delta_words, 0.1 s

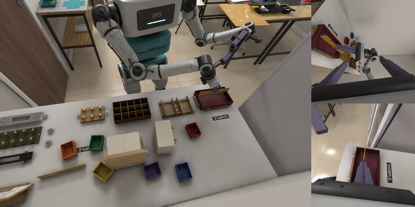R 375 667 553, 53 84 12, 21 1 -98, 1. L 409 505 671, -65 12 -75, 0 -99 -16, 128. Base. Camera 744, 4 83 56, 100 -5 0

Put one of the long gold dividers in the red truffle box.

R left 1 down 5 away 1 tipaway 0 close 1 L right 0 B500500500
